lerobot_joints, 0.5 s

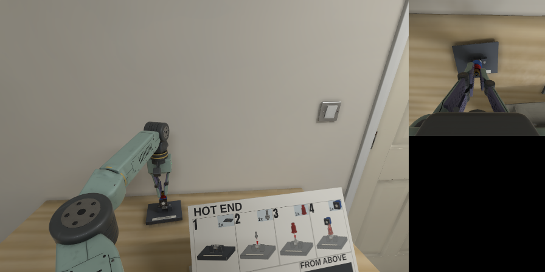R joints -34 102 86 54 82 100 161, 882 72 916, 0 -1 -100, -4 -100 1, 11. Torso joints 602. Base. Camera 249 -12 1372, 93 -12 -34, -13 -99 0
{"j1.pos": -33.9, "j2.pos": 101.8, "j3.pos": 86.3, "j4.pos": 53.7, "j5.pos": 82.3, "j6.pos": 99.7, "j7.pos": 161.3, "grip.pos": 9, "t1.pos": 601.8, "forward.pos": 0.0, "left.pos": 0.0, "turn_left.pos": 0.0}

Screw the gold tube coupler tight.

{"j1.pos": -34.2, "j2.pos": 101.9, "j3.pos": 86.0, "j4.pos": 54.3, "j5.pos": 82.4, "j6.pos": 99.4, "j7.pos": 163.6, "grip.pos": 20, "t1.pos": 601.8, "forward.pos": 0.0, "left.pos": 0.0, "turn_left.pos": 0.0}
